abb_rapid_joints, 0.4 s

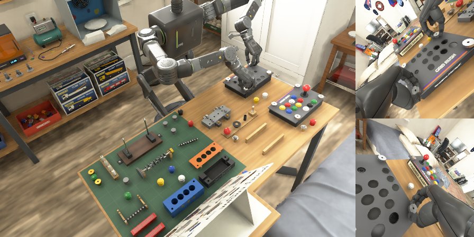R joints 98 22 -91 98 60 -66 56, 541 23 862, -1 0 -100, 89 46 -1, 17, tips 15 31 124, 24 63 125, 6 63 125, -10 43 56, -22 42 51. L joints 127 65 -124 138 55 -63 75, 415 216 862, 0 1 -100, -99 14 1, 10, tips 17 -33 123, 24 -58 125, 5 -59 126, -10 -42 56, -22 -42 51. Torso joints 194. Base. Camera 1192 -866 1735, -59 40 -70, 63 77 -10
T_ROB_R: MoveAbsJ [98.1,22.1,-91.1,98.2,60.4,-65.6,55.6], vmax, fine, tool0;
T_ROB_R: g_MoveTo 16.9;
T_ROB_R: Set_thumb [14.6,31.0,124.4];
T_ROB_R: Set_index [23.6,63.2,124.9];
T_ROB_R: Set_middle [6.1,62.5,125.3];
T_ROB_R: Set_ring [-10.5,42.6,55.9];
T_ROB_R: Set_little [-21.9,41.9,51.0];
T_ROB_L: MoveAbsJ [126.6,64.7,-123.7,138.4,55.3,-62.6,75.4], vmax, fine, tool0;
T_ROB_L: g_MoveTo 10.4;
T_ROB_L: Set_thumb [16.7,-32.9,123.3];
T_ROB_L: Set_index [24.5,-57.8,125.1];
T_ROB_L: Set_middle [5.3,-58.8,125.6];
T_ROB_L: Set_ring [-10.4,-42.3,56.4];
T_ROB_L: Set_little [-21.6,-41.8,50.9];
Set_torso [194.3];
Set_base [0.0,0.0,0.0];

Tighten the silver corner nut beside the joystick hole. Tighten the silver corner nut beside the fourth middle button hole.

T_ROB_R: MoveAbsJ [99.2,11.9,-92.2,94.3,53.9,-89.9,93.1], vmax, fine, tool0;
T_ROB_R: g_MoveTo 0.6;
T_ROB_R: Set_thumb [16.1,48.1,119.2];
T_ROB_R: Set_index [22.6,55.7,123.2];
T_ROB_R: Set_middle [5.9,54.9,122.4];
T_ROB_R: Set_ring [-10.6,42.7,55.7];
T_ROB_R: Set_little [-21.7,41.9,50.9];
T_ROB_L: MoveAbsJ [130.5,71.3,-128.1,128.8,85.2,-41.6,13.3], vmax, fine, tool0;
T_ROB_L: g_MoveTo 0.0;
T_ROB_L: Set_thumb [16.6,-48.1,119.4];
T_ROB_L: Set_index [22.5,-47.8,122.9];
T_ROB_L: Set_middle [5.2,-49.4,121.9];
T_ROB_L: Set_ring [-10.4,-43.3,55.4];
T_ROB_L: Set_little [-21.4,-41.9,50.8];
Set_torso [193.3];
Set_base [0.1,0.0,0.0];
